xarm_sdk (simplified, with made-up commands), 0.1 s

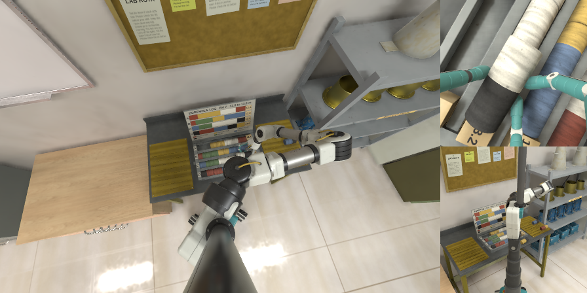R 78 -475 73, 20 24 -95, 71 -70 -3, 36, tips 0 -38 199, 13 13 196, -13 12 196. Base. Head -57 68. Camera -2 -61 1180, 21 -31 -93, -84 -55 -1
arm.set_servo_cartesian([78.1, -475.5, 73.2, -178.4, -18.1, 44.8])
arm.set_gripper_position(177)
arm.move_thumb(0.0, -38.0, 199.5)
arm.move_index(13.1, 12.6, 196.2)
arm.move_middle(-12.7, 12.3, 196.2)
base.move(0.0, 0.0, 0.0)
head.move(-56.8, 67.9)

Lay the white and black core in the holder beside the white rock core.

arm.set_servo_cartesian([76.8, -479.7, 68.8, -178.4, -18.0, 44.7])
arm.set_gripper_position(103)
arm.move_thumb(0.0, -13.9, 193.6)
arm.move_index(14.5, -2.7, 194.0)
arm.move_middle(-15.8, -1.1, 194.5)
